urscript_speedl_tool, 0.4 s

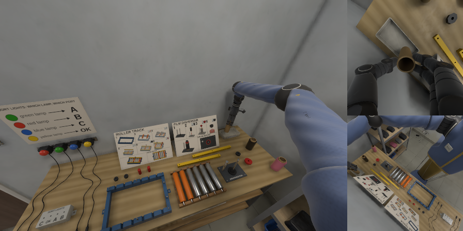R 535 698 859, 0 100 0, -52 0 -86, 34, tips 0 -28 175, 15 27 177, -15 28 178. Base. Camera 880, 0 59 81, 100 0 0

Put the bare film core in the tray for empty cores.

speedl(in_tool([-0.001, 0.000, 0.114, 0.00, 0.00, 0.00]), a=5)
rq_move(224)
set_thumb([0.000, 0.000, 0.000])
set_index([0.000, 0.000, 0.000])
set_middle([0.000, 0.000, 0.000])
set_base([0.000, 0.000, 0.000])
